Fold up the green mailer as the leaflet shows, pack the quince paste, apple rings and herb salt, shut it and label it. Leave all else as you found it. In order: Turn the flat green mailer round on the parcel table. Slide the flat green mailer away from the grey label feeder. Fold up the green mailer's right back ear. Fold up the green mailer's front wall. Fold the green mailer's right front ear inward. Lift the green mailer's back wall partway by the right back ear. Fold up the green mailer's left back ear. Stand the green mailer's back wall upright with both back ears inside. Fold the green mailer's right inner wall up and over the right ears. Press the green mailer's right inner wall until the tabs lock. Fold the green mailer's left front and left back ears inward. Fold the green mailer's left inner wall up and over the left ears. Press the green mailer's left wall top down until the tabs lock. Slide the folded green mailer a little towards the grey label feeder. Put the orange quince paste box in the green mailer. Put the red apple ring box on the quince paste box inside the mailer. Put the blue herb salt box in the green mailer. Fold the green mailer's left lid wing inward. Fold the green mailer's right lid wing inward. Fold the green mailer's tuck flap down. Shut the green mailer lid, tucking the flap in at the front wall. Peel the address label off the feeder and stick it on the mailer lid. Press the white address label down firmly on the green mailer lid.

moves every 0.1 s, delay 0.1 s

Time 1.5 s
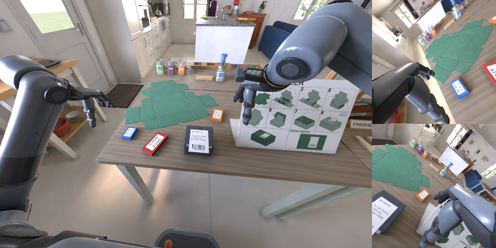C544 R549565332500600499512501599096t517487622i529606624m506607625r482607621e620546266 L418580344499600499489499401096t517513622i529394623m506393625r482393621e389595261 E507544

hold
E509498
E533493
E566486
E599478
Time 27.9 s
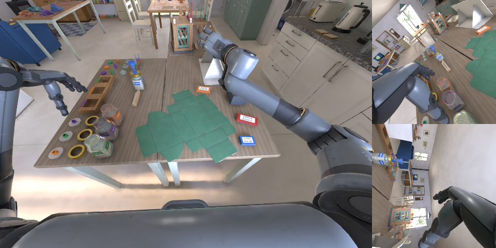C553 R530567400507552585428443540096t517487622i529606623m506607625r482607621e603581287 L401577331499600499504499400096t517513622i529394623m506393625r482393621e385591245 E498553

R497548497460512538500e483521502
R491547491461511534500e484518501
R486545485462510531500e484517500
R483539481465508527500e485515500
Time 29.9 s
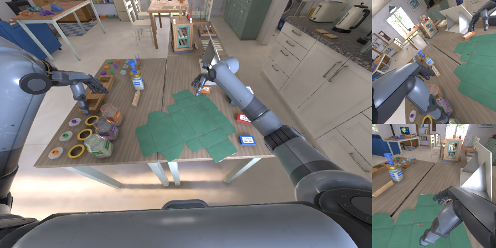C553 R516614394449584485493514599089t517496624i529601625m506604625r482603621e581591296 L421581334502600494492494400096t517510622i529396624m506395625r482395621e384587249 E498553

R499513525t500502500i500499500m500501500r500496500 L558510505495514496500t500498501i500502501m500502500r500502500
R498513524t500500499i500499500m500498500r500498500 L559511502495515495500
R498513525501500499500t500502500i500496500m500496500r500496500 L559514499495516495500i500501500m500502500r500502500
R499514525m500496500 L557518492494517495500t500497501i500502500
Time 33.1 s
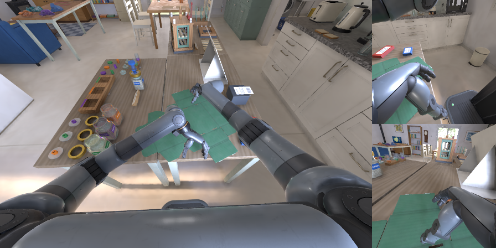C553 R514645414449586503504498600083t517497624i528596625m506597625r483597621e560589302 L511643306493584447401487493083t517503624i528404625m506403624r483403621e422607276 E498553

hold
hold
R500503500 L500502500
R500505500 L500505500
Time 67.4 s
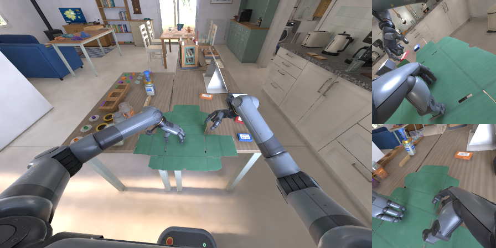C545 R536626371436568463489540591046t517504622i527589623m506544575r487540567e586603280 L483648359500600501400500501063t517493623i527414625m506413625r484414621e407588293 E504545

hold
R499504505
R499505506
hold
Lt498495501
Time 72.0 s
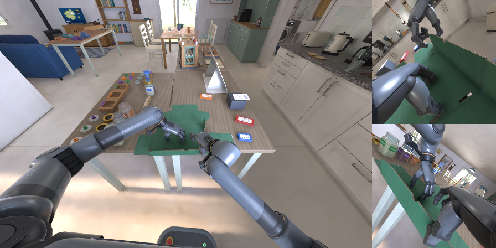C545 R516633343487595527459470586032t518513610i527580612m506544575r487540567e586621243 L484648360500600502400500502061t514491623i527414624m506414624r484414621e408588293 E504545

R500507528 Lm500497501
R500510526 Lt507505501m500498501
R500509517 Lt508505501
R500505505 Lt508506501
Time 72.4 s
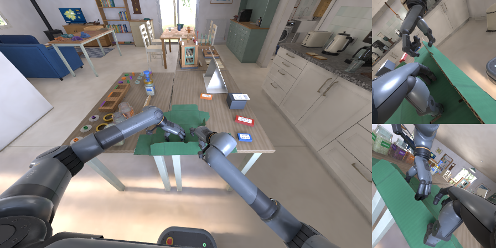C545 R516635351487596527459471586032t518514610i527580612m506544575r487540567e584620249 L484648360500600502400500502061t515491623i527414625m506413624r484414621e408588293 E504545

R500499488t498500500
R500495473 Lt509506501
R499496466t498499501 Li500500501
R500496467 Lt509507501
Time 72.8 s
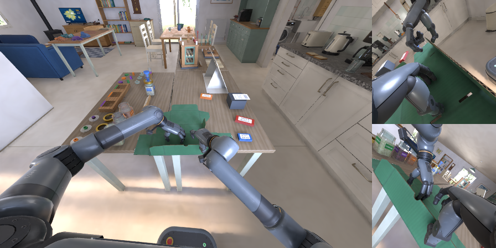C545 R516633343487595527459470586032t517513610i527580612m506544575r487540567e585621245 L484648360500600502400500502061t515491624i527414625m506414624r484414621e408588293 E504545

R506490475 Lt510507501
R514484483t501500500 Lt510507500
R525487490 Lt504501500m500501500
R532496495499499500500 Lt502493499i500503499m500503499
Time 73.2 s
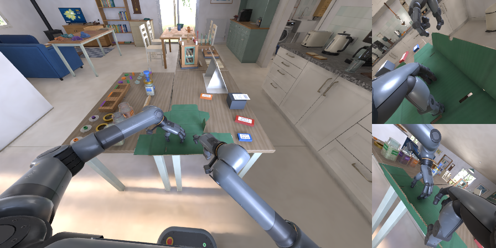C545 R523627332487595527459470586032t517513610i527580612m506544575r487540567e592619233 L484648360500600501400500503062t515492624i527415625m506413625r484414621e408588293 E504545

R528506497498494503500 Lt502486499i500507499m500505499
R521513497496489507500
R517516497496487509500 Lt503492500i500506500m500502500
R517516497496486509500 Lt504496500i500504500m500499500
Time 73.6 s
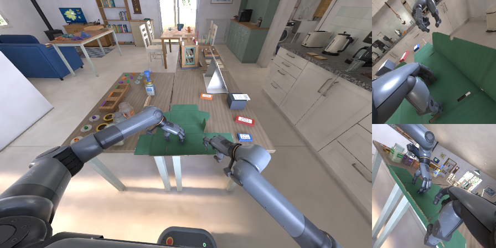C545 R533631329476595521450469581032t517513610i527580612m506544575r487540567e605610227 L483648360500600501400500502056t513488623i527415624m506417624r484414621e408588293 E504545

R517516496496486509500 Lt504498501i500502500
R515515497496487509500 Lt504499501m500498500
R509510500497492506500e520474507 Lt504500501i500501500
Lt504501501
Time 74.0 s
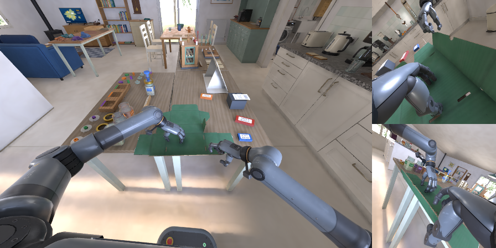C545 R539636327462592512440466573032t517513610i527580612m506544575r487540567e616597228 L483648360500600501400500502057t513490623i527416624m506416624r484414621e407588293 E504545

Li500499501m500499501
hold
Lt503501501
Lm500498500
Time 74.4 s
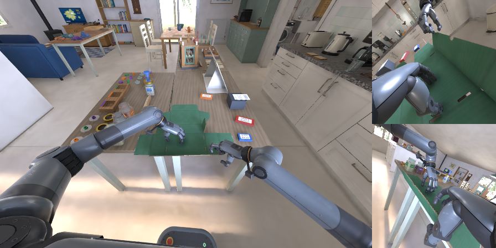C545 R539636327462592512440466573032t517513610i527580612m506544575r487540567e617596229 L484648360501600501400501502057t513490623i527416625m506416624r484414621e408588293 E504545

R500501502
Lt504502501i500498500
R499501503
hold
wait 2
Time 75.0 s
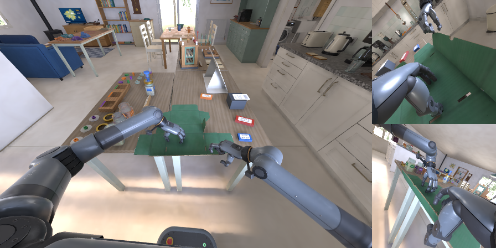C545 R538636327462592512440466573032t517513610i527580612m506544575r487540567e617596228 L484648360500600501400500502058t513490623i527416625m506414624r484414621e408588293 E504545

R495513512499498500500
R492525522499497500500
R496528527499497500500
R502524527500497499500
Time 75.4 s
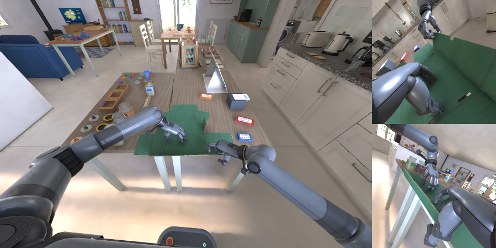C545 R537642332462592510438467571032t517513610i527580612m506544575r487540567e615599233 L484648360500600501400500502058t513490623i527417625m506414624r484414621e408588293 E504545

R502509525
R500495523500499500500
R497489524499497500500
R494490525499496500500
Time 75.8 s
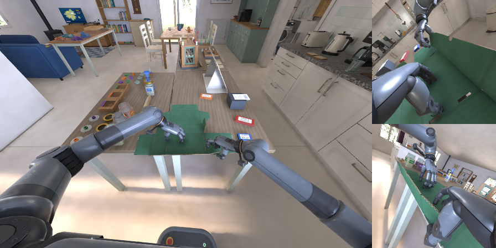C545 R537644343462592508435467569032t517513610i527580612m506544575r487540567e613600246 L484648360500600501400500502058t513490623i527416625m506414624r484414621e408588293 E504545

R491491523500496500500
R487492521500496500500
R482493518500495500500
R479494514500495500500
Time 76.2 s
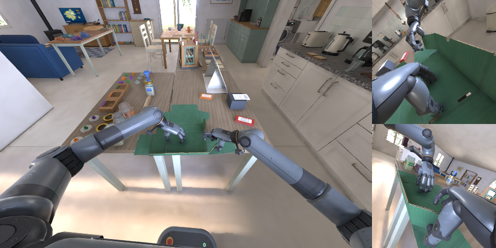C545 R532640350461592506431466564033t517512610i527580612m506544575r487540567e609600256 L484648360500600501400500502059t513490623i527417625m506414624r484414621e408588293 E504545

R477495510500496499500
R475497506499496500500
R475499501499496500500
R475502497500496500500
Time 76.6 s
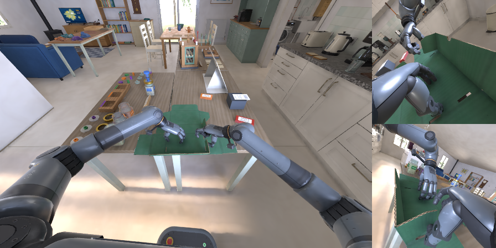C545 R522637352461592503427467560033t517512610i527580612m506544575r487540567e605601262 L484648360500600501400500502059t513490623i527417625m506414624r484414621e408588293 E504545

R477504494500496500500
R481503493500496500500t501500500
R500495502500499500500
R518484512499503500500
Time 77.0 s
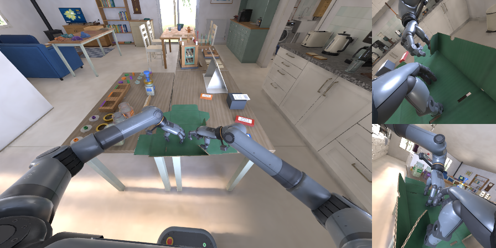C545 R515637349461592502424467556033t517512610i527580612m506544575r487540567e603602263 L484648360500600501400500502058t513490623i527416625m506414624r484414621e408588293 E504545

R524472514499504500500
R519464511499503500500
R510462516500502500500
R503465522
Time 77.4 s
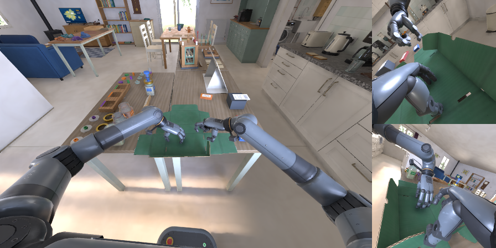C545 R524622354461592504427466560033t518512610i527580612m506544575r487540567e608596265 L483648360500600501400500502058t513490623i527416625m506414624r484414621e408588293 E504545

R500480516499500500500
R499494508
hold
hold
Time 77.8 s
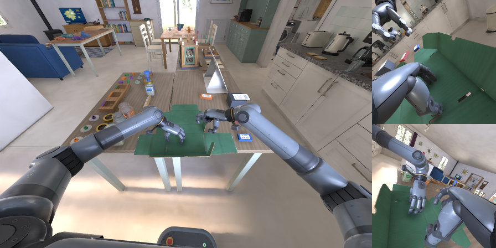C545 R524616358461592503427467560033t518512610i527580612m506544575r487540567e607594268 L484648360500600501400500502058t513490623i527416625m506414624r484414621e408588293 E504545

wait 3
R499503504
hold
hold
R500502503
